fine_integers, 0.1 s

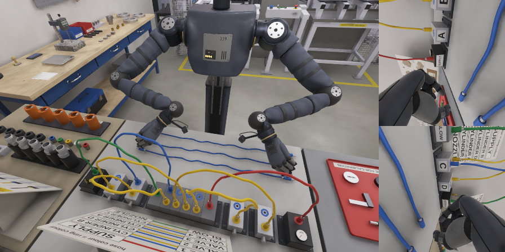R 479 -275 57, 2 -77 -64, 100 -2 6, 10, tips 15 29 124, 15 65 126, 7 43 74, -10 41 65, -21 39 59. L 490 344 58, 5 77 -64, -100 2 -6, 11, tips 15 -29 124, 16 -65 125, 7 -43 74, -10 -40 66, -22 -39 59. Base. Camera 940 94 674, -69 -20 -70, -24 97 -4
47915,-27531,5666,17239,16488,-7500,984,1498,2929,12442,1492,6482,12564,655,4344,7400,-971,4063,6541,-2133,3871,5931,48996,34422,5769,-16919,16748,7340,1068,1499,-2861,12417,1560,-6512,12507,661,-4346,7403,-990,-3996,6612,-2167,-3946,5912,0,0,0

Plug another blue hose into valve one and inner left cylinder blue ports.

47979,-27588,4180,17395,16471,-7589,993,1465,2884,12505,1495,6499,12507,648,4353,7419,-973,4067,6558,-2109,3873,5933,49121,34535,4283,-16753,16874,7261,1058,1529,-2843,12431,1537,-6547,12503,657,-4353,7421,-993,-3988,6610,-2132,-3953,5871,7,0,-3
